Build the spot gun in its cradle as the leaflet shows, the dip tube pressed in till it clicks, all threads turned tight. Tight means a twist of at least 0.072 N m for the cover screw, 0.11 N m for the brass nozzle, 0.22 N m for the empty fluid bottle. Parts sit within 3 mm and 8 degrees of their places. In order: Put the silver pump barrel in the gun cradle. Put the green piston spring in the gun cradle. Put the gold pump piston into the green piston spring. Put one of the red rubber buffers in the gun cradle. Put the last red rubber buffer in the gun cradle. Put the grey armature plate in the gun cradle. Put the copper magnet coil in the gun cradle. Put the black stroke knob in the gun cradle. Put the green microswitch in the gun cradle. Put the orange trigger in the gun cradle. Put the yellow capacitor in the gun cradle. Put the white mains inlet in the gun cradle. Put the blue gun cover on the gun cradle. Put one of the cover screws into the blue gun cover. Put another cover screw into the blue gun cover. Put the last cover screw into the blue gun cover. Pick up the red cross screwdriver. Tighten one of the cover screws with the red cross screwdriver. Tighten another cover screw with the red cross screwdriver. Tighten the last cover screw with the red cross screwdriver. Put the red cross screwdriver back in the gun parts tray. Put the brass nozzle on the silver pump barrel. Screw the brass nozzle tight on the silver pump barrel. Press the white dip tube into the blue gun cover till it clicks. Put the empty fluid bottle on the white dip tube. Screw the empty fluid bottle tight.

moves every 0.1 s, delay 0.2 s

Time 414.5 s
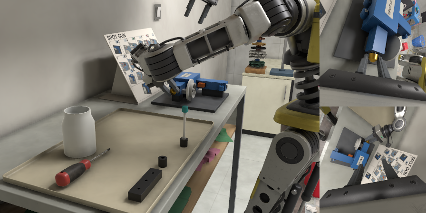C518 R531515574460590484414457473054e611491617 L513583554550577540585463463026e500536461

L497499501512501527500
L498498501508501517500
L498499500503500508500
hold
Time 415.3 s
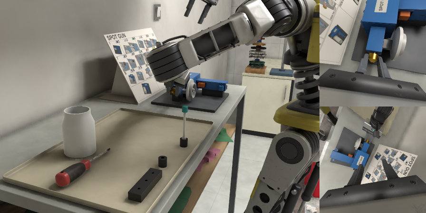C518 R530515574460590484414457473054e611491616 L512583554504579561589525461026e502534449

L499499500503501508500
hold
hold
L499499500501500501511
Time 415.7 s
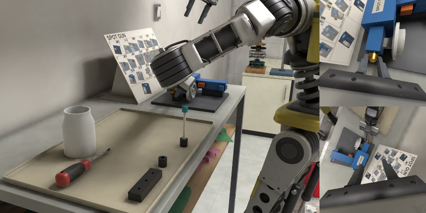C518 R530515574460590484414457473054e611491616 L512582554487571569580549465025e504536446

hold
L500500500500500501500
hold
hold
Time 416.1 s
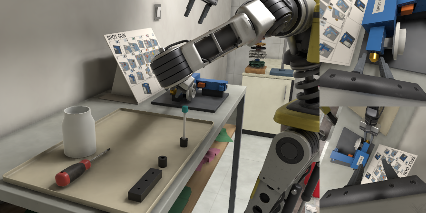C518 R530515574460590484414457473054e611491616 L511582554486571569580549465036e505536446

hold
L502493493
L503485485
L503480478498499498500
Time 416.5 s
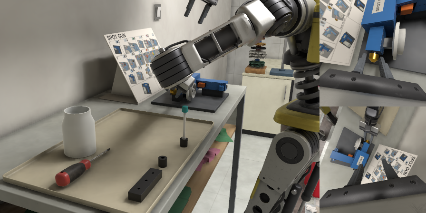C518 R530515574460590484414457473054e611491616 L511582554486571569579550465036e505537446

L503480473494497495494
L502487465487493490500
L501494458480490485500
L501499454477488484500
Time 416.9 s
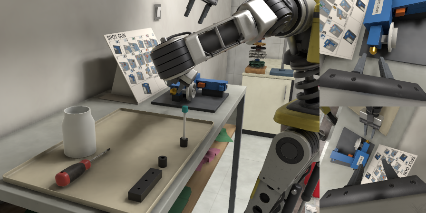C518 R530515574460590484414457473054e611491616 L513575545487574566582546465030e505529439

L501501453476487484500
L501502452475486486500
L501502452474485488500
L501502452473485489500
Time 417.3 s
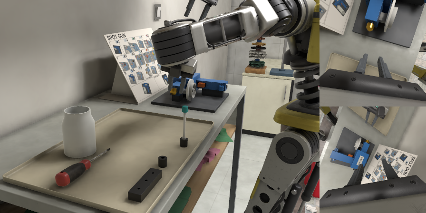C518 R530515574460590484414457473054e611491616 L513573526497593537594515470030e505521434

L500502452473485490500
L500503451473485493500e499495502
L500503451472485495500
L500503452472485496500
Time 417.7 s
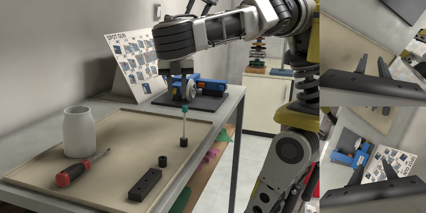C518 R530515574460590484414457473054e611491616 L513574505509600499599491491030e505518433

L501503452471486497500
L500505452471487499500
L500507455472488500500
L500508466478491501500e498500504
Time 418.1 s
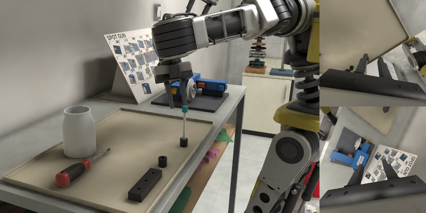C518 R530515574460590484414457473054e611491617 L513575483519590461597488519030e505518433

L500509478485495502500e497497503
L500506488492498501500e498499503
L500504494496499500500e499500502
L500502497
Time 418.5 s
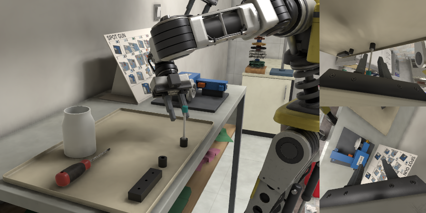C518 R530515574460590484414457473054e611491617 L513578468525573437594498535030e505518433

hold
L500500500500500500500
L500500500
hold
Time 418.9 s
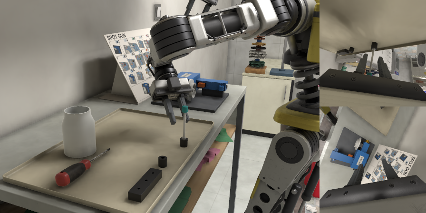C518 R530515574460590484414457473054e611491617 L513580466525571434593500536030e504518434

hold
L503507495
L505514489499499500500
L505515487
L505513488
L503508492
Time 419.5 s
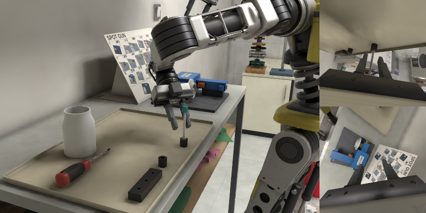C518 R530515574460590484414457473054e611491617 L514583463526570434593500536030e505518433

L501503496
L500501499
hold
hold
